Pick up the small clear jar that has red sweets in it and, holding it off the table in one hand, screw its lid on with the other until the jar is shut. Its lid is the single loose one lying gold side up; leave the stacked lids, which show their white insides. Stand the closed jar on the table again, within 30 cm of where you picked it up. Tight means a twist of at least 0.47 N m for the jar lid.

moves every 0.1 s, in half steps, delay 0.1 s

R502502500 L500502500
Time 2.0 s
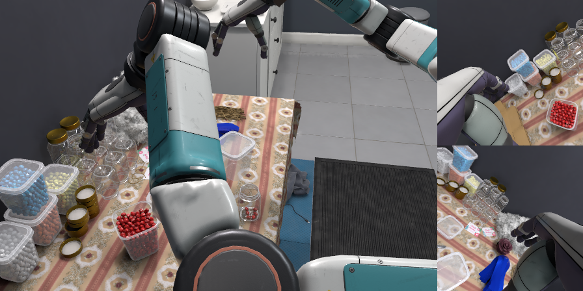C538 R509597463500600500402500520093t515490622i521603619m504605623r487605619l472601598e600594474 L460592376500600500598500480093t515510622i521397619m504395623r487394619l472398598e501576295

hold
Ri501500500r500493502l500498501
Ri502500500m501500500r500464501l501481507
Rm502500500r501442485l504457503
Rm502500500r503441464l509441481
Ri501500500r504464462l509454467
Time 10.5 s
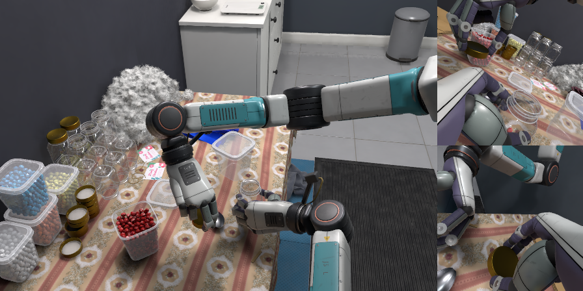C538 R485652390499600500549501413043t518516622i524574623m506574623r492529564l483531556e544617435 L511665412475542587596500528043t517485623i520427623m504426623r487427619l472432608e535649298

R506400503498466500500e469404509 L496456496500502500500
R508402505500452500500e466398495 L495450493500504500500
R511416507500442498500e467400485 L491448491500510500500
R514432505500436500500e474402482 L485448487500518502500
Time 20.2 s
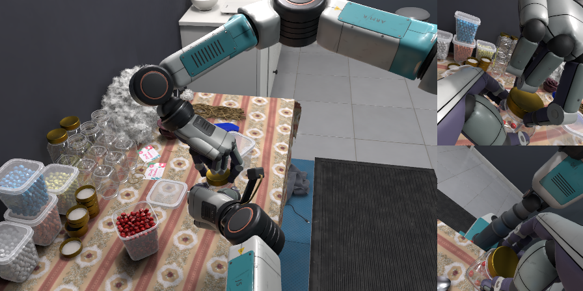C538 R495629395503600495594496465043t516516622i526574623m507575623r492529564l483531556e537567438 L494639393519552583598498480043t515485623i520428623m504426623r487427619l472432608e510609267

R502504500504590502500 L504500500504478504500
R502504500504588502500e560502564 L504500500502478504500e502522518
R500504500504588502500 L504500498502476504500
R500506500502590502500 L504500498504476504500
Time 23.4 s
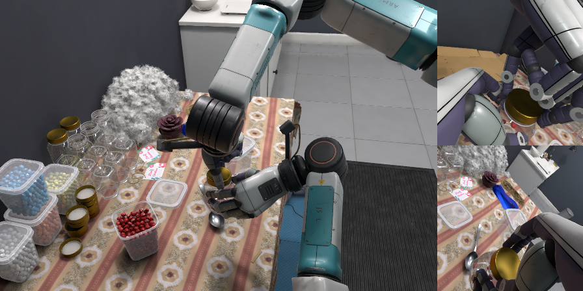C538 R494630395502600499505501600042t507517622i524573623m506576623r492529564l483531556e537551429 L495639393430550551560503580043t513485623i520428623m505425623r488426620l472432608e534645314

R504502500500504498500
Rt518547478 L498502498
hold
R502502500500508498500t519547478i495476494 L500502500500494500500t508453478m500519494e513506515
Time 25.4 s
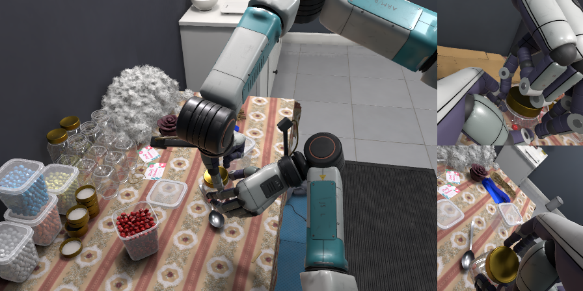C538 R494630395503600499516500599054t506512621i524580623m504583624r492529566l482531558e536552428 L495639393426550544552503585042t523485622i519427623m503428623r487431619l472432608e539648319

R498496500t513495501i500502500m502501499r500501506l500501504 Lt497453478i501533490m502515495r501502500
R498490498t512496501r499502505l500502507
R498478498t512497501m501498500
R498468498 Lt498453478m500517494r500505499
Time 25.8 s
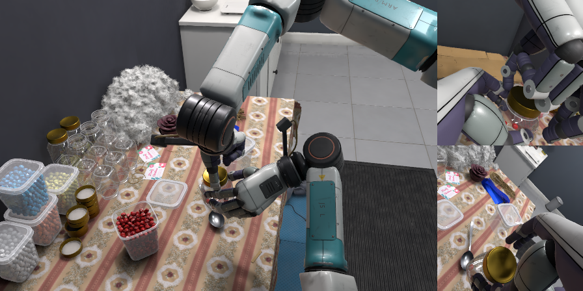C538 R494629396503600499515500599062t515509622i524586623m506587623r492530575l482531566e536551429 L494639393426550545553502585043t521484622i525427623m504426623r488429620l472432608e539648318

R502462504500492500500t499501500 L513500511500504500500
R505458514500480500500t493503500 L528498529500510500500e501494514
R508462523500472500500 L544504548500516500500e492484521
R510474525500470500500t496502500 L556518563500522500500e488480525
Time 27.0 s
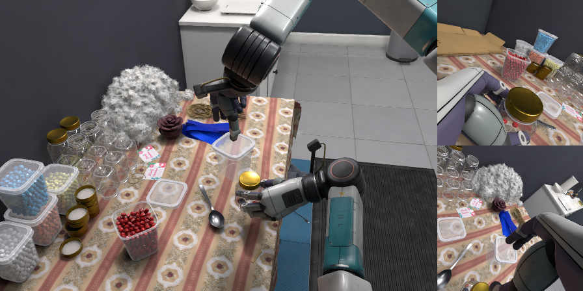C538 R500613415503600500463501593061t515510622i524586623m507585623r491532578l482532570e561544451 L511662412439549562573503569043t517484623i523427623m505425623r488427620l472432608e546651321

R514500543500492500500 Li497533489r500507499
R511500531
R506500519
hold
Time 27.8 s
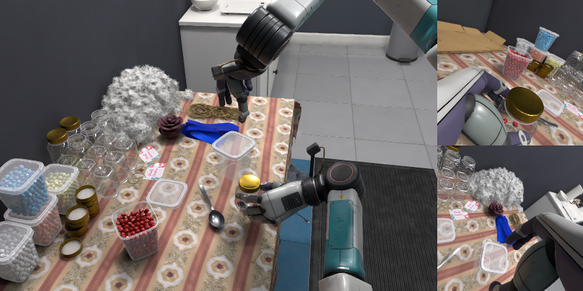C538 R503612427503600500456501590061t515510622i524586623m507585623r491532578l482532570e571547460 L511664411440550562573502569043t517485623i523428623m505426623r488427620l472432608e546652320

L502522500i501532490r502507499
L502520500500500498500
L500516500
L500512500
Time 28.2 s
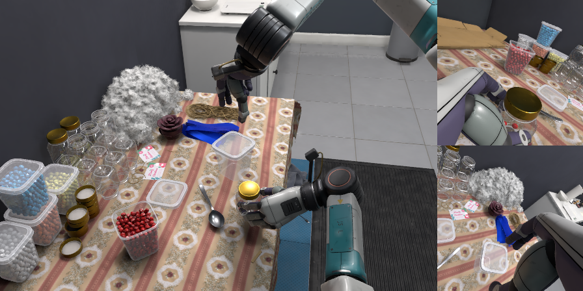C538 R503612427503600500456501590061t515510622i524586623m507585623r491532578l482532570e571547460 L511668412440551562573502569043t518485623i518427623m504426623r488429620l472432608e548653320

L500512498t500453477r501507499
L500512498498500498500
Lt499460485i501524494m501513496r500505499
L500512498t499486498i500508499m500504499r500502500
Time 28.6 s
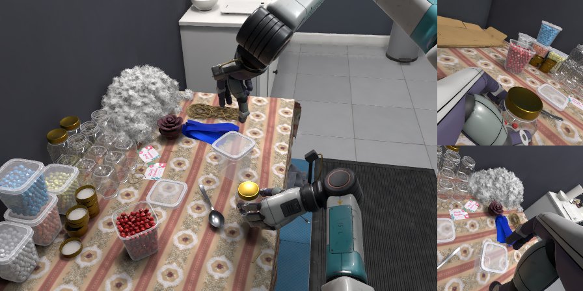C538 R504611427503600500456501590061t515510622i524586623m507585623r491532578l482532570e571547460 L511669412440551562573502568043t519485623i518427623m504427623r488429620l472432608e548653320

Lt500501500i499500500m500499500r500499500
Li499499500l500499500
Lt499499499i499499500m500499500r500498500l500498500
Lt498499499i500499500m500499500
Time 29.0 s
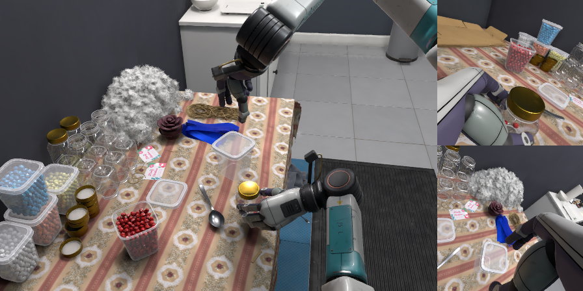C538 R503612427503600500456501590061t515510622i524586623m507585623r491532578l482532570e571547460 L511669412441552562573502568047t521488623i519426623m504425623r488428620l472432608e548653320

Lt498501499i500497500m500497500r500497500l500496500
Lt497503499i500494500m500494500r500493499l500492499
Lt495503499i501492500m500491500r500491499l500487498
Lt495503500i502491500m500490500r500490499l500487498
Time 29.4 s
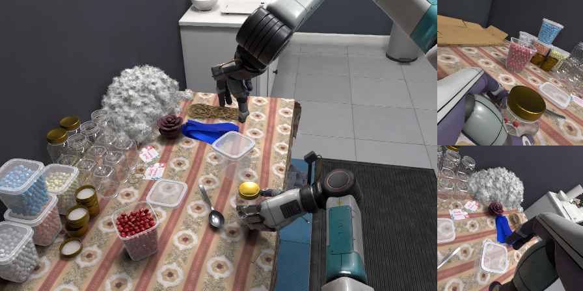C538 R503612427503600500456501590061t515510622i524586623m507585623r491532578l482532570e571547460 L511670411441552562573502569053t519490622i518422623m504422623r488424620l472427608e548653320

Lt497504500i502491499m500489500r500491500l500488497
Lt499506501i501491499m500489500r500490500l500490497
Lt500506500i501492499m500491500r500491500l500492497
Lm500495500
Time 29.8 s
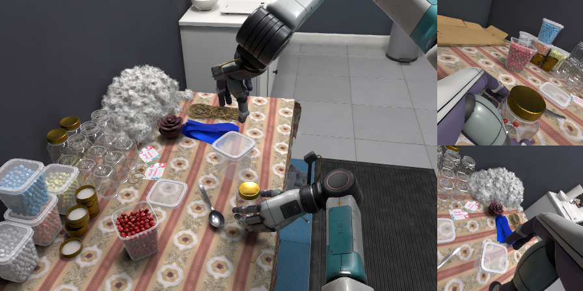C538 R503612427503600500456501590061t515510622i524586623m507585623r491532578l482532570e571547460 L511670411441552562573502569070t515495622i520411623m504408623r488411619l472411604e548653320

Lm500499500
Lm500501500
Lm500502500
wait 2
L509498493
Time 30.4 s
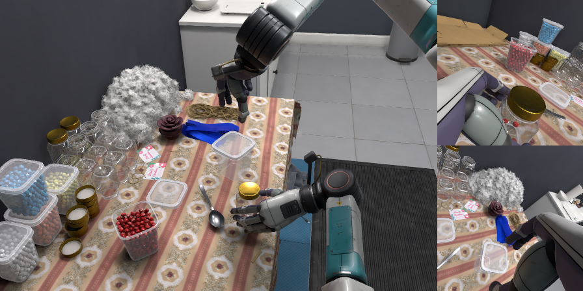C538 R503612427503600500456501590061t515510622i524586623m507585623r491532578l482532570e571547460 L511670411441552562573502569078t515499622i521406622m504405623r488405619l472406602e548653320

L518494482e495502488
L527488472e496504480
L533480465e513514473
L540466459e525520470
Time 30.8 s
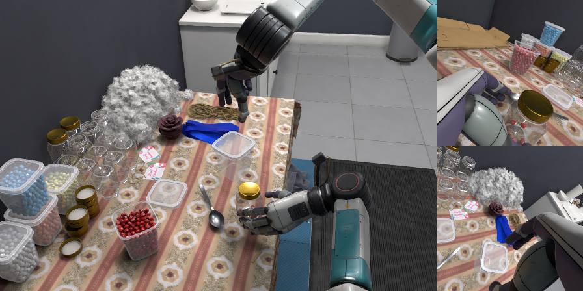C538 R503612427503600500456501590061t515510622i524586623m507585623r491532578l482532570e571547460 L516667407441552562573502568078t515499622i521406622m504405623r488405619l472406602e548654317

L542454456
L533456465
L520466480e509506495
L509482491e510506501
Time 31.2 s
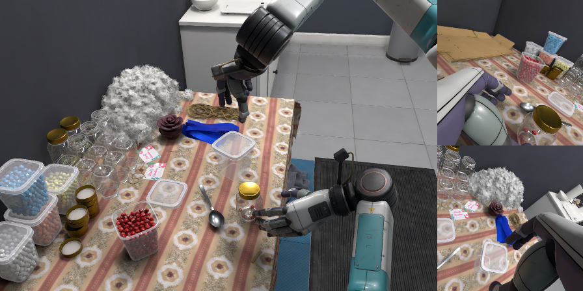C538 R503612427503600500456501590061t515510622i524586623m507585623r491532578l482532570e571547460 L523658399441552562573501568078t515499622i521406622m504405623r488405619l472406602e552657311

hold
hold
hold
hold
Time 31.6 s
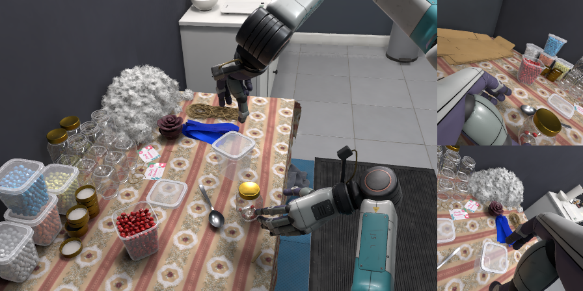C538 R503612427503600500456501590061t515510622i524586623m507585623r491532578l482532570e571547460 L524656398441552562573501569078t515499622i521406622m504405623r488405619l472406602e553658311

hold
hold
hold
hold
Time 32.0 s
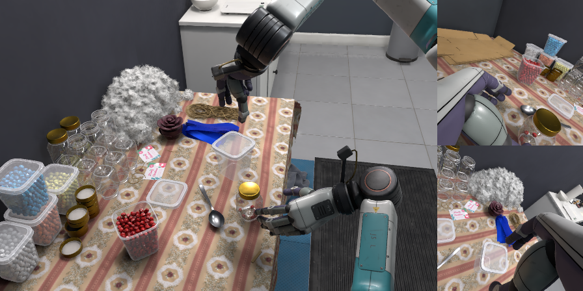C538 R503612427503600500456501590061t515510622i524586623m507585623r491532578l482532570e571547460 L524656398441552562573502569078t515499622i521406622m504405623r488405619l472406602e553658311

hold
hold
hold
hold
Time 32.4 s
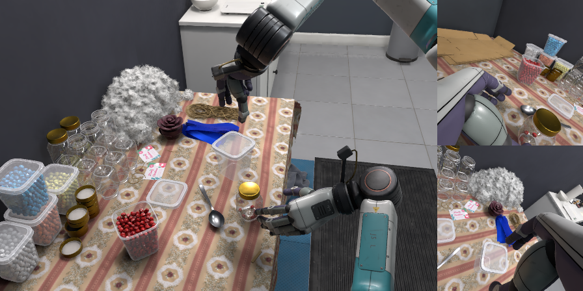C538 R503612427503600500456501590061t515510622i524586623m507585623r491532578l482532570e571547460 L524656398441552562573502569078t515499622i521406622m504405623r488405619l472406602e553658311

done
